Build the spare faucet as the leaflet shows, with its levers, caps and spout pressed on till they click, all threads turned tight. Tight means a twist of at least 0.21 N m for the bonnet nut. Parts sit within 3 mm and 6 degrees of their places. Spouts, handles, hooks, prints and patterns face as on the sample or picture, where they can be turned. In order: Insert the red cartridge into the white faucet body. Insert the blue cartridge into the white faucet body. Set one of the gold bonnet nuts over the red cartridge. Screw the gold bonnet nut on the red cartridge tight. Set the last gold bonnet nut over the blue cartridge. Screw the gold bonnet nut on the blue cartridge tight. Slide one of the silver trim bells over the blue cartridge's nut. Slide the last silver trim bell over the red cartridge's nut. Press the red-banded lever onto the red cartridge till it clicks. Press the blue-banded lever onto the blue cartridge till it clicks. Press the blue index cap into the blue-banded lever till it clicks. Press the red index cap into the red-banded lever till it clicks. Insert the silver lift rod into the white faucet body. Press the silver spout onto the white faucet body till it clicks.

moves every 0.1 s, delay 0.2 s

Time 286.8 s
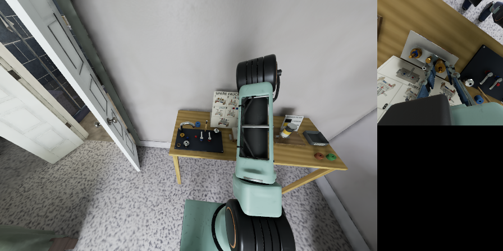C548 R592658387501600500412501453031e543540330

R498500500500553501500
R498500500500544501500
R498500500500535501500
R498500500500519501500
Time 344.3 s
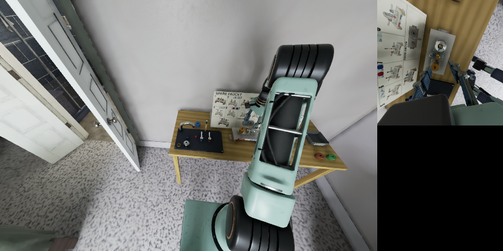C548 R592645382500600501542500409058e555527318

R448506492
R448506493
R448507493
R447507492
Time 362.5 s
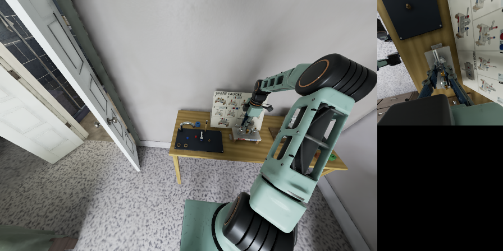C548 R592652387500600500510500600020e578535314

R500497500
R500495500
R500495500
R500497500
R500502500
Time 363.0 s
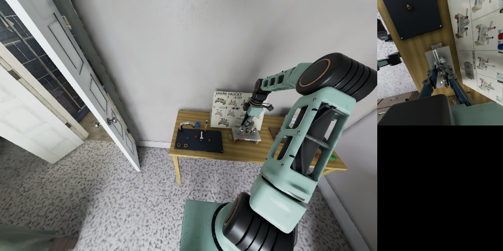C548 R592650387500600500510500600020e578534313

R500506500
R500510500
R500511500
R500511500e505506502
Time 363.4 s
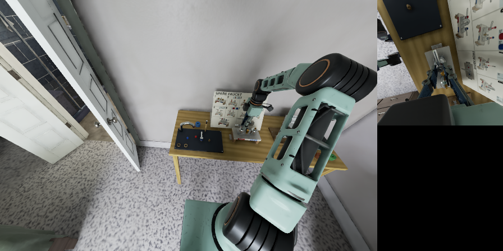C548 R592652387500600500510500600020e578535314

R500516500
R500519500
R500522500
R500523500
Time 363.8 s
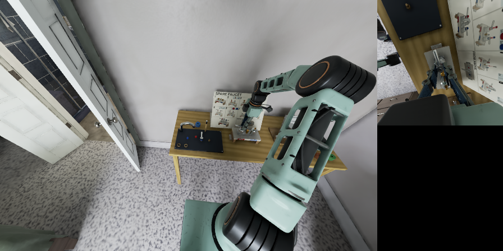C548 R592652388500600501510499600019e579536315

hold
hold
R500516500
R500510500
R500504500
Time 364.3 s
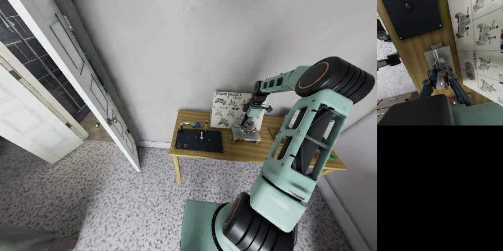C548 R592652388500600501510500600019e580536316

R500500500
R500498500
hold
hold
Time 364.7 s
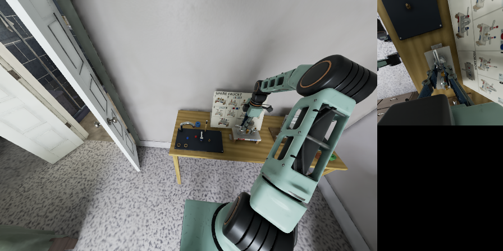C548 R592652387500600500510500600019e579535314

R500499500500500500517
hold
hold
hold
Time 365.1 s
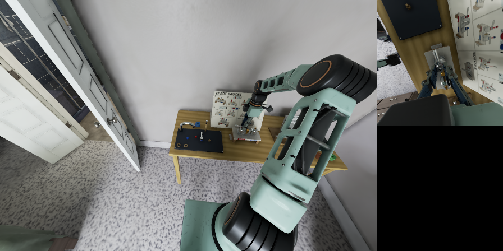C548 R592652387500600501510499600025e579535314

hold
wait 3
R499493500
R497485500500501500500
R488476499499506500500
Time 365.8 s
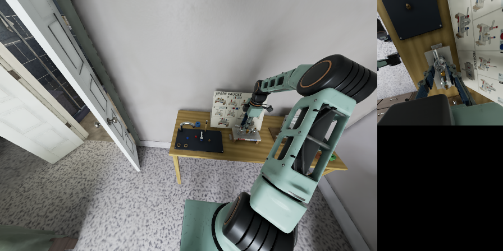C548 R592652387500600500510500600037e579535314

R477474497499512500504
R463481496499519500500
R452494494498524500500
R447506495497526500500
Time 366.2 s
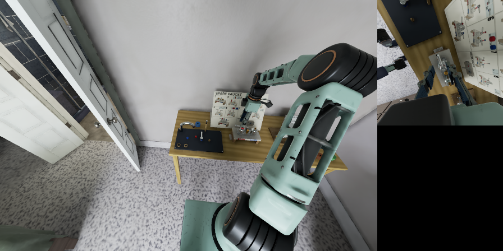C548 R582641386500600500527500596041e571527311

R446513495497527500500
R448516494498527499500
R448517494498527499500
R448517495498527500500
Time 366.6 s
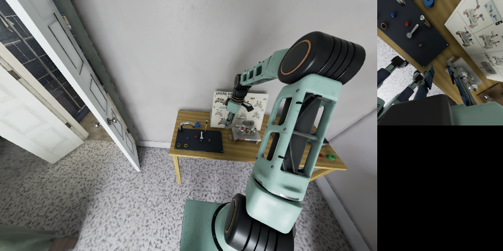C548 R561645384500600497559502581041e561525313

R449519495498526500500
R451521495498525499500
R454524494498524499500
R463526496499519499500
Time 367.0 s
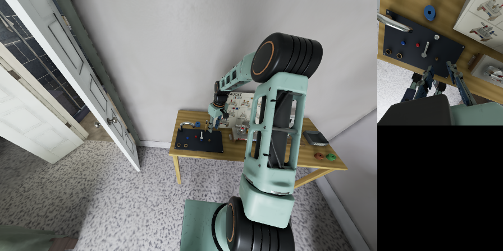C548 R536654381500600494588503547041e545527320

R476525497499513499500
R486520499500508500500
R494514500
R499507500
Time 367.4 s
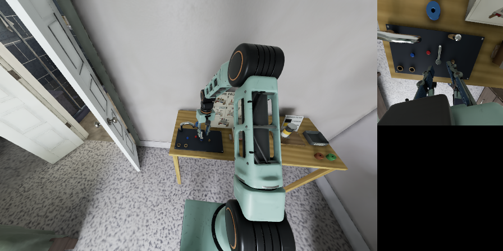C548 R524665380500600493596502527041e536532324

R500502500
R500499500500500500500
hold
hold
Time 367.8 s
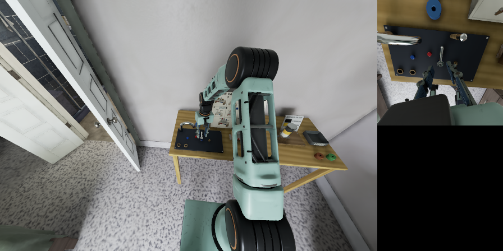C548 R524666380500600493596502526041e536533325

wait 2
R500506500
R501512501
R501516501
R500517500
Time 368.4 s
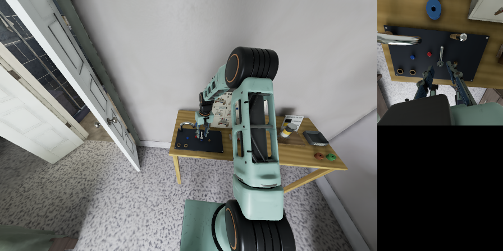C548 R524668380500600493596502526041e536534327

R500514500
R500510500
R500505500500501500500
hold
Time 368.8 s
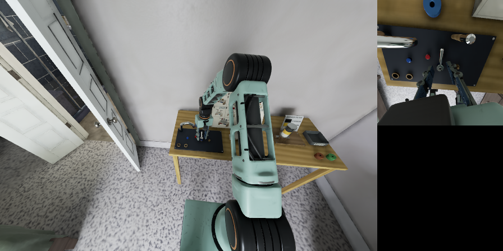C548 R524674380500600493596502526041e536538329

hold
R500499500500500500469
hold
hold
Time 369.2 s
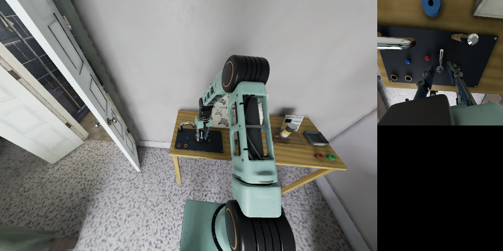C548 R524675380500600493597502526040e536538329

hold
hold
hold
hold
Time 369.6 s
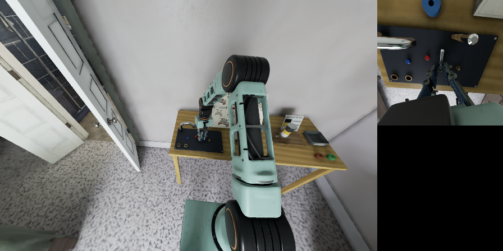C548 R524675380500600493597502526020e536538329

hold
R500493500
R502485499
R510476496500505499500
R521470492500511499500
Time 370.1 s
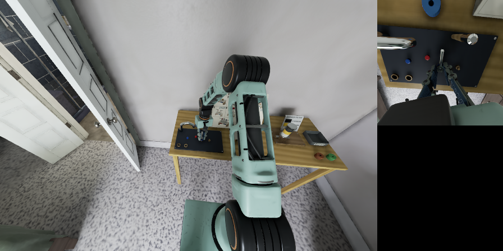C548 R524674380500600493597502526020e536538329

R534469490501517499500
R543474488500521499500
R548479488500524499500
R550483490500525498500
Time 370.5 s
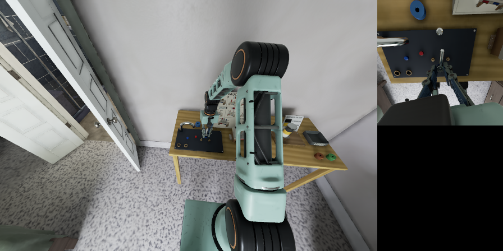C548 R533662377500600494599501510020e539528321

R551484494501525498500
R552485497501526498500
R553484499501527498500
R551484502501526499500
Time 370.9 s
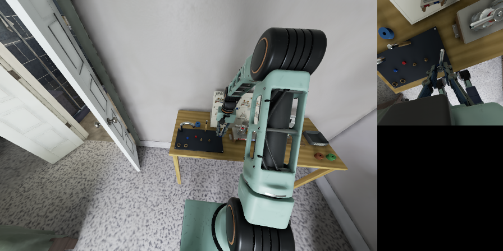C548 R555654373500600495596499473020e546522314

R550485506501526499500
R551485508501526498500
R551485511501526498500
R550487514501526499500
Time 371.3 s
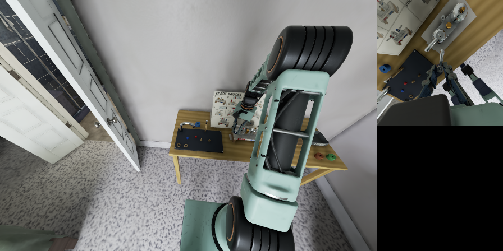C548 R577647374500600497577499437020e552521313

R550492517501526499500
R547497518501524499500
R538506516501519499500
R526514512502514499500
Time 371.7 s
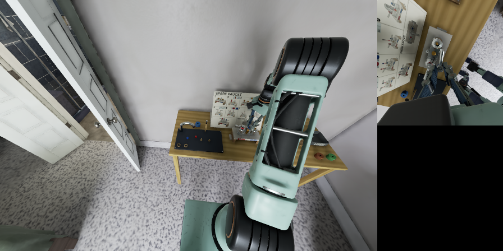C548 R600641379500600498546498411020e559527316

R514515508502508499500
R505512503
R501506501
R500502500500500500500
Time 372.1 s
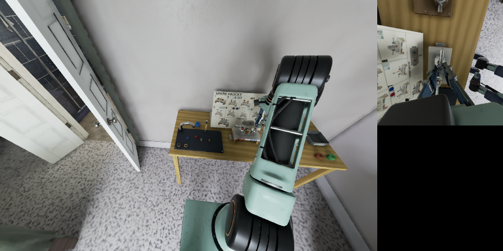C548 R612646385501600500525500403020e565537322

hold
hold
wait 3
R499502499
R499505499
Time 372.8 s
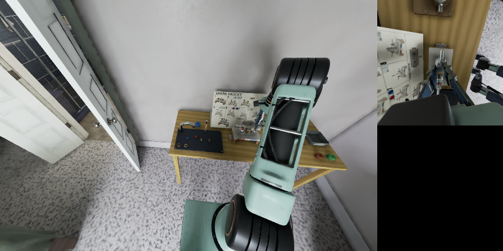C548 R613647385501600500525500403020e565537323

R499508500
R500508500
R500507500
R500506500
